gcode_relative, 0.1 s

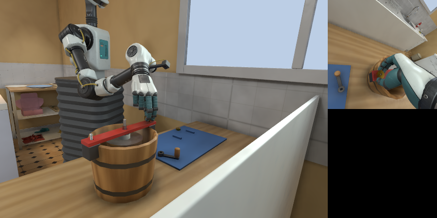R 547 -445 202, 1 1 -100, 59 -81 0, 20, tips 14 28 125, 24 63 125, 6 63 126, -10 40 59, -21 40 54. Base. Camera 763 -989 366, -28 93 -23, 95 30 4

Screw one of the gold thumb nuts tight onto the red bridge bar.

G91 G1 X0.0 Y0.0 Z0.0 A0.3 B0.3 C-11.0 S4.9
M100 (little) 0.0 1.3 -1.1
